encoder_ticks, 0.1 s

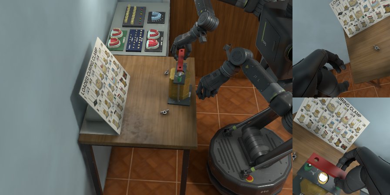R joints 109 25 -97 111 66 -92 102, 479 -62 239, 2 0 -100, 96 -29 2, 21, tips 15 29 124, 24 65 125, 7 65 125, -10 42 56, -22 42 51. L joints 91 61 -72 129 66 -89 65, 430 222 252, 0 0 -100, -100 -1 0, 28, tips 14 -26 124, 24 -68 126, 6 -68 125, -10 -41 66, -22 -39 59. Torso joints 282. Base. Camera 804 1169 1219, -9 -71 -70, -99 15 -3
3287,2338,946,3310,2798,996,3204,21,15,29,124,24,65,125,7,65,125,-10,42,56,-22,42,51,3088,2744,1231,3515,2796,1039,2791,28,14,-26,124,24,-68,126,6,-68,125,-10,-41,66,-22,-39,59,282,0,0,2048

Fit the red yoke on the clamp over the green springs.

3279,2325,942,3310,2791,992,3222,6,16,48,118,22,56,122,6,55,121,-11,43,56,-22,42,51,3088,2744,1231,3516,2796,1039,2792,27,15,-25,124,24,-68,126,6,-69,125,-10,-41,66,-21,-39,59,282,0,0,2048
